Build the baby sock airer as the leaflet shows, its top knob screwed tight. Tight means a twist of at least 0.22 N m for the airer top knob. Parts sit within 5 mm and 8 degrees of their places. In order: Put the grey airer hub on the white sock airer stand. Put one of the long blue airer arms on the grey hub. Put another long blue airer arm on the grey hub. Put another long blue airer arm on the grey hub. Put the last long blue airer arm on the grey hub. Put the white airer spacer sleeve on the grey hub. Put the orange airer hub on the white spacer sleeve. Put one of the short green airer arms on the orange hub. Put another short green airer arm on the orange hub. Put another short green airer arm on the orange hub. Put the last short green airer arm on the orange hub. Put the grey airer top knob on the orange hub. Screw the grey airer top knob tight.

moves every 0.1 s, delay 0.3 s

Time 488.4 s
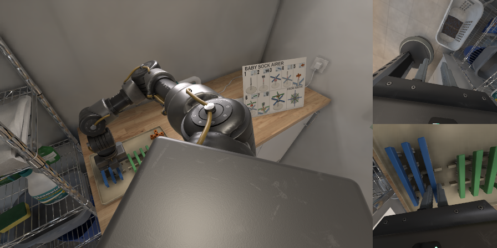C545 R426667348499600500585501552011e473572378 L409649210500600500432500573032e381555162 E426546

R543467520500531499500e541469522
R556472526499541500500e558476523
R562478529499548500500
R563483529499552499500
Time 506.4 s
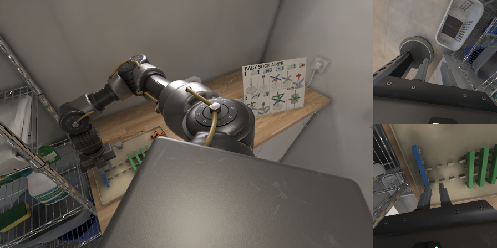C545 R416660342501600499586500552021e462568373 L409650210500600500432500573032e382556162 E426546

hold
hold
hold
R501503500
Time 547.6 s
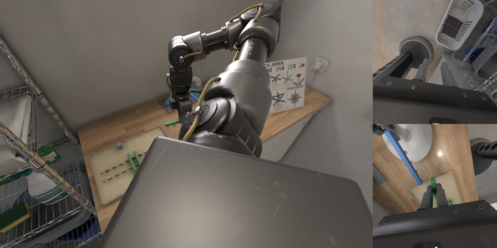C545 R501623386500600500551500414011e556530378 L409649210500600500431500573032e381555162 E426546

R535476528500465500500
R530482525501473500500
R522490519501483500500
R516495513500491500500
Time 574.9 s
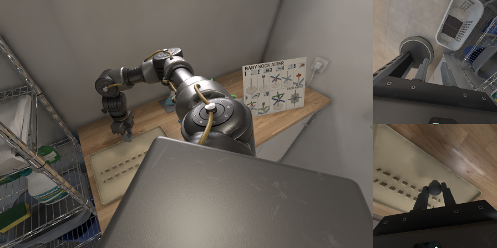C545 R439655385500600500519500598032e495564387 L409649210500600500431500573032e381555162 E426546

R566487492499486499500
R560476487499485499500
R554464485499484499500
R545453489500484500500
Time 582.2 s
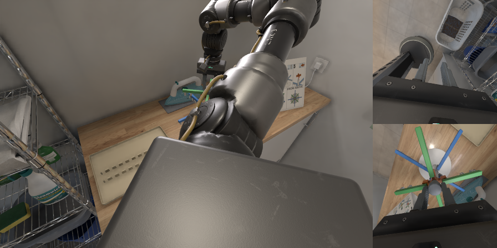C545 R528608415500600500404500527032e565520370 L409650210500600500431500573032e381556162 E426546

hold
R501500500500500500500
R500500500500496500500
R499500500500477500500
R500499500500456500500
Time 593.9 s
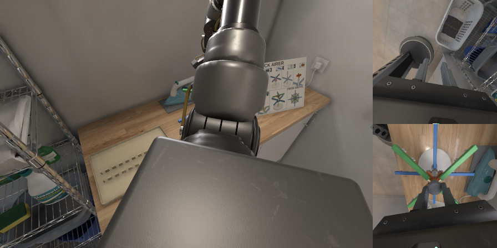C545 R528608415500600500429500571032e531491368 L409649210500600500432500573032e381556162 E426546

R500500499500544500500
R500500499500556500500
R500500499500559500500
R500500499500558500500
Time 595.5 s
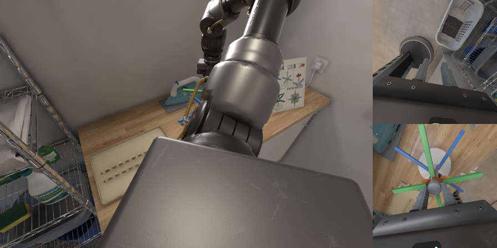C545 R527608415500600500591500459032e552502368 L409649210500600500432500573032e381556162 E426546

R502500501500559500500
R502500501500559500500
R503500501500559499500
R503500500500559499500
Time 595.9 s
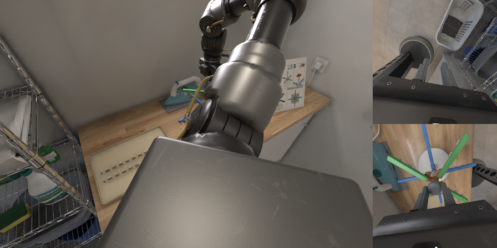C545 R527608415500600500543500410032e556506368 L409649210500600500432500573032e381556162 E426546

R502500500500559499500
R502500499500559499500
R503500499500559500500
R503500499500559500500
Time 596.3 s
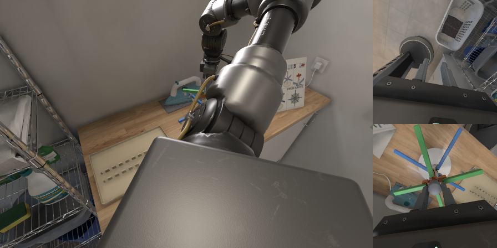C545 R527608415500600500453500412032e560512369 L409649210500600500432500573032e382556162 E426546

R502500499500559499500
R502500499500559499500
R502500499500555500500
R502500499500535500500
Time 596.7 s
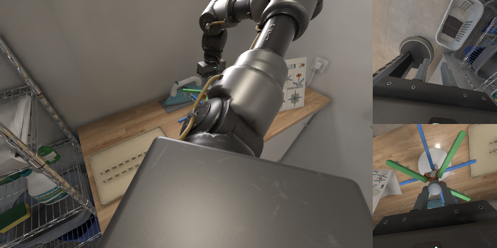C545 R527608415500600500403500475032e563517369 L409649210500600500432500573032e381556162 E426546

R501500499500515500500
hold
hold
R501500499500500500510
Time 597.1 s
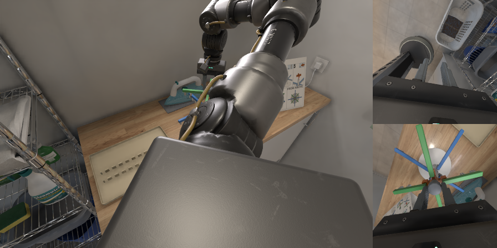C545 R528609415500600500404500527032e564519370 L409649210500600500432500573032e381556162 E426546

R501500499500500500509
hold
R500499499500499500500
R500500499500496500500
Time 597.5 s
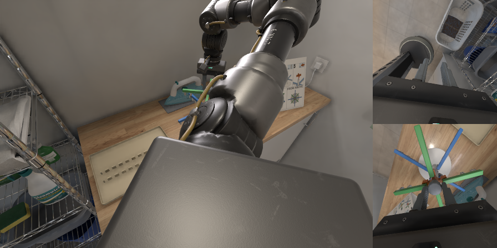C545 R528609415500600500404500527041e564519370 L409649210500600500432500573032e381556162 E426546

R500500500500477500500
R500500500500456500500
R500499500500444500500
R500499500500442500500
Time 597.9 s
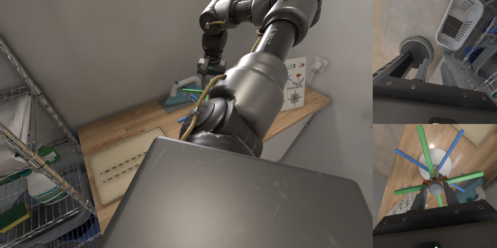C545 R528609415500600500401500515041e564519369 L408649210500600500432500573032e381556162 E426546

R500500500500441500500
R500500499500441500500
R500500500500442500500
R500500500500442500500
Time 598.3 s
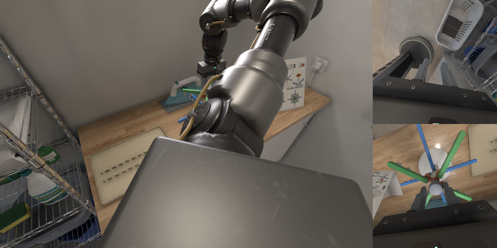C545 R528608415500600500414500448041e562515369 L408649210500600500432500573032e381556162 E426546

R500500500500441500500
R500499499500441500500
R500499499500441500500
R500500500500442500500
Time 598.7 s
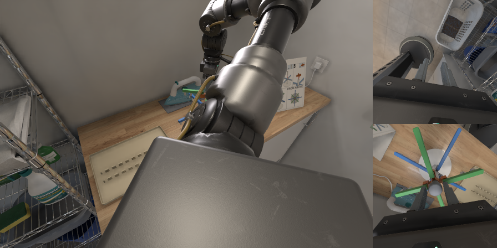C545 R528609415500600500480500402041e559511369 L408649210500600500432500573032e381556162 E426546

R500500500500441500500
R500500500500442501500
R500500500500441501500
R500499500500442500500
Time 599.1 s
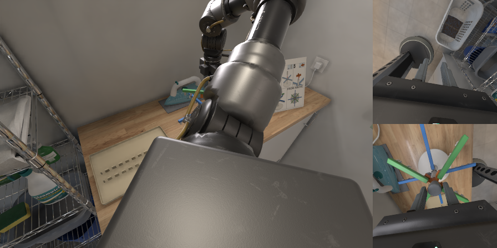C545 R528609415501600500566499425041e554505369 L408649210500600500432500573032e381556162 E426546

R500499500501442500500
R500500500500442501500
R500500499500442500500
R500499500500442500500
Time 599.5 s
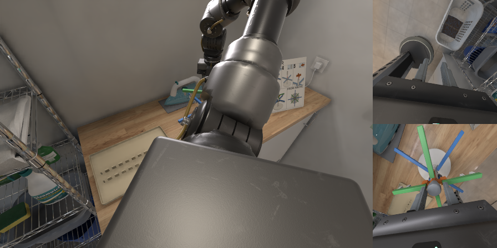C545 R528609415500600500600500498041e549500368 L408649210500600500431500573032e381556162 E426546

R500500500500442500500
R500500500500442500500
R500500499500442500500
R500499500500442501500
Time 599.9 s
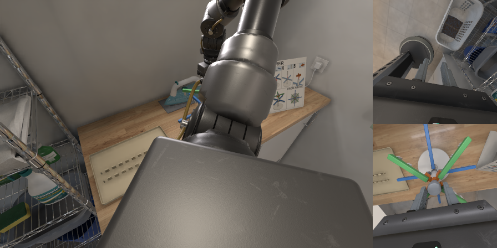C545 R528609415500600500570500572041e543496368 L408649210500600500431500573032e381556162 E426546

R500499500500442501500
R501499500500442500500
R500500500500441500500
R499500500500445500500
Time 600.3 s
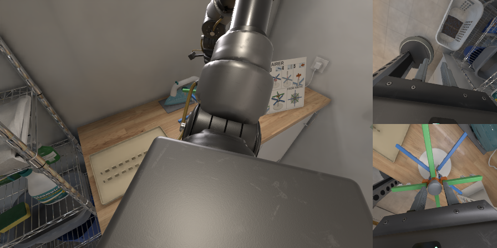C545 R528609415500600500496500600041e537493368 L408649210500600500432500573032e381556162 E426546

R500500500500464500500
hold
R501500499500498500500
R500500499500500500460
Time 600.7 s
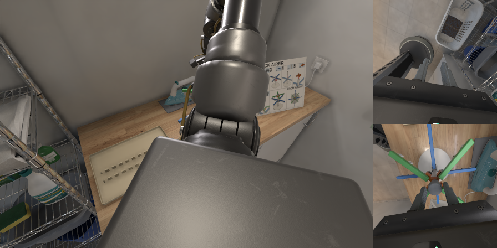C545 R528609415500600500431500573041e531491368 L409649210500600500432500573032e381556162 E426546

R500500500
hold
hold
R501500499500504500500
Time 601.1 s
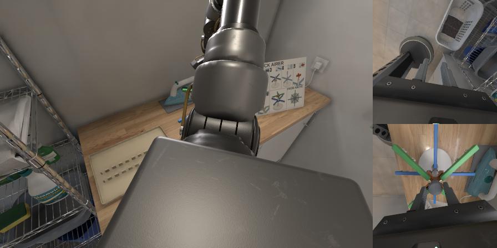C545 R527609415500600500430500571035e531491369 L408649210500600500432500573032e381556162 E426546

R501500499500523500500
R501500499500544500500
R500500499500556500500
R500500499500558500500
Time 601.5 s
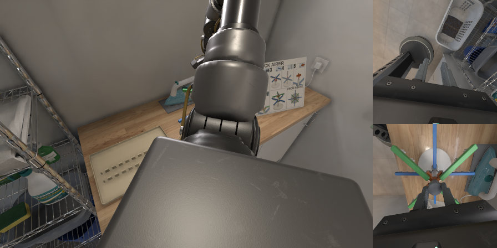C545 R528609415500600500439500579032e532492368 L409649210500600500431500573032e381556162 E426546

R500500500500558500500
R500500500500559500500
R500500500500558500500
R500500500500558500500
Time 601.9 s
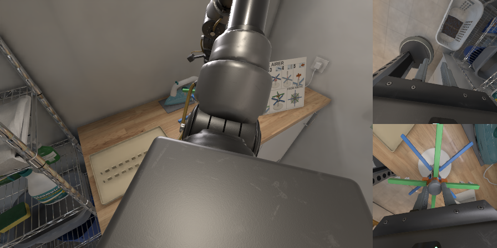C545 R527609415500600500514500599032e538494368 L408649210500600500431500573032e381556162 E426546

R501500500501559500500
R501500501501559500500
R501500501501559500500
R501500501500559500500
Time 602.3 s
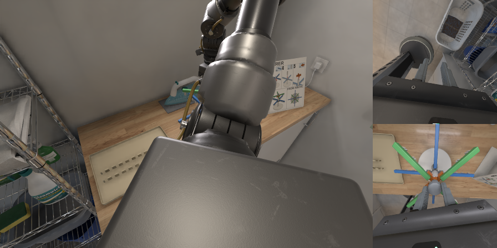C545 R527609415500600500582500557032e545497368 L409649210500600500431500573032e381556162 E426546

R501500501500559500500
R501500501500558500500
R501500501501559499500
R502500501501559499500
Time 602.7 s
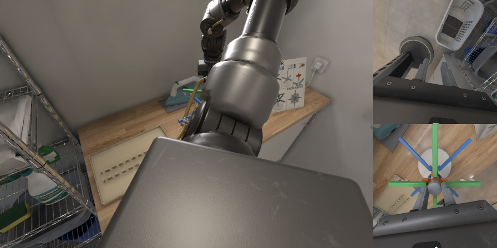C545 R528609415500600499598500479032e551501368 L409649210500600500432500573032e381556162 E426546

R502500501500559500500
R502500501500558500500
R502500500500559499500
R502500500500558499500
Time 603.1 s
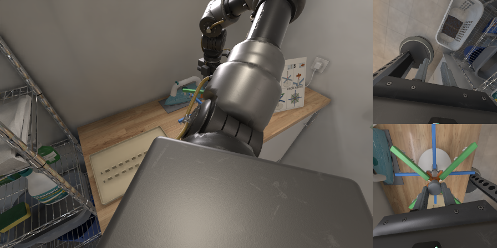C545 R527609415500600500551500414032e556506368 L409649210500600500431500573032e381556162 E426546

R502500500500559499500
R502500500500559500500
R502500500500558500500
R502500500500558500500
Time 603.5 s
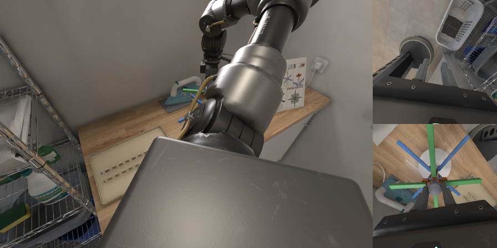C545 R527609415500600500471500404032e560511369 L409649210500600500432500573032e381556162 E426546

R502500499500558500500
R502500499500559500500
R502500499500559500500
R502500499500555500500
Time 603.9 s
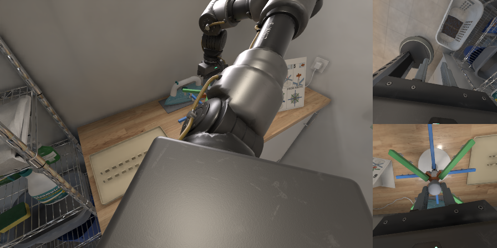C545 R527609415500600500411500455032e562516369 L409649210500600500432500573032e381556162 E426546

R502500499500535500500
R501500499500515500500
hold
hold
